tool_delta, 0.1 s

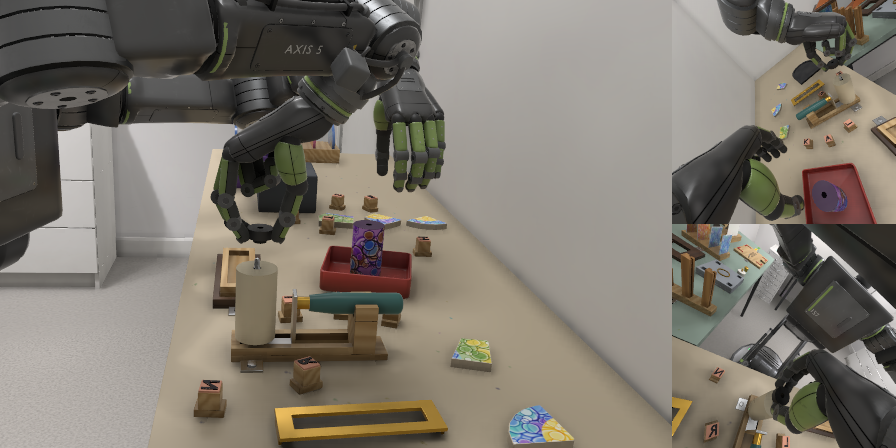R -65 208 630, 0 100 -1, -100 0 8, 19, tips 15 29 124, 23 62 125, 6 63 125, -10 43 56, -22 42 51. L 88 192 848, -1 100 0, -26 0 96, 64, tips 15 -7 124, 21 -86 126, 4 -86 125, -13 -87 121, -28 -89 109. Base. Camera 358, 2 30 95, 100 -6 0

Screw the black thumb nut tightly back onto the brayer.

R491501502500500482485t501512497i499496499m500492497r500500500l501500500 L500500500500500500499t500500500i500500500m500500500r500500500l499501500 B500500500
